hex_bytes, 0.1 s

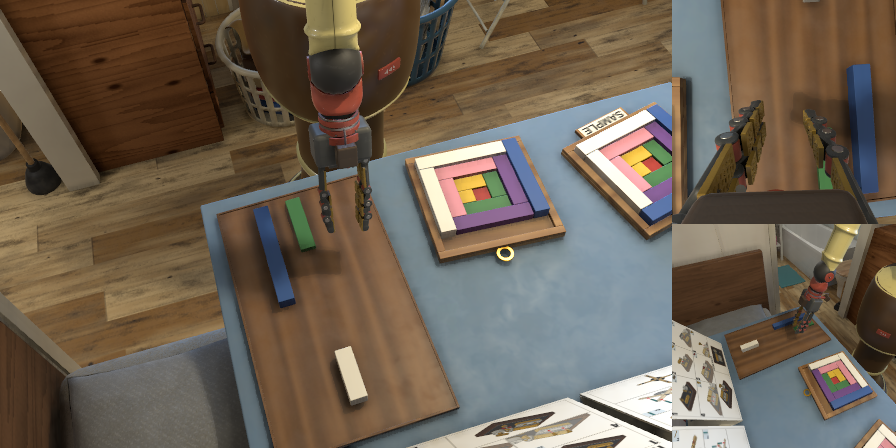R -40 930 623, 1 94 -34, -97 -8 -25, 44. Camera 1046, -5 84 55, 100 6 0

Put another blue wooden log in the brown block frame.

7D98497FF8227B67F8AB9
